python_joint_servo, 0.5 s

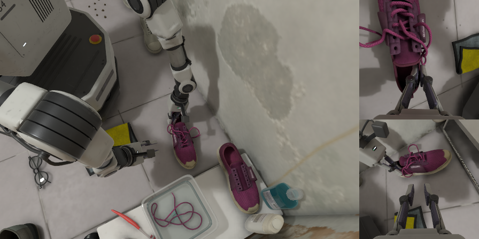R joints 103 5 111 127 -49 20, 521 -147 131, 41 59 -69, 51 -78 -36, 24. L joints 97 -20 75 53 -30 -88, 541 6 66, -9 -35 -93, -85 -45 25, 3. Torso joints 30. Camera 648 -360 947, -8 40 -91, 95 32 5
right.servo_j([1.803, 0.091, 1.941, 2.216, -0.864, 0.351])
right.gripper.move(0.024)
left.servo_j([1.686, -0.351, 1.310, 0.920, -0.518, -1.542])
left.gripper.move(0.003)
torso.move(0.030)

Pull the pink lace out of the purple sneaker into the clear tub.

right.servo_j([1.800, 0.034, 1.906, 2.278, -0.933, 0.374])
left.servo_j([1.674, -0.347, 1.307, 0.932, -0.518, -1.557])
left.gripper.move(0.000)
